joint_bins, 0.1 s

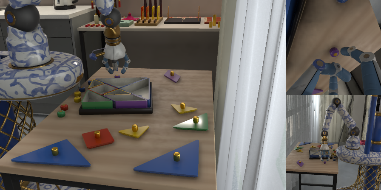R joints 15 31 34 138 9 15 -96, 335 162 32, -7 32 -95, -19 93 33, 37, tips 0 26 105, 23 13 147, -23 14 146. Torso joints 486. Base. Camera 679 -902 409, -20 90 -40, 98 20 -3

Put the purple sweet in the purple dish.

128 131 127 128 127 124 127 66 128 128 129 128 128 128 128 128 128 128 128 128 128
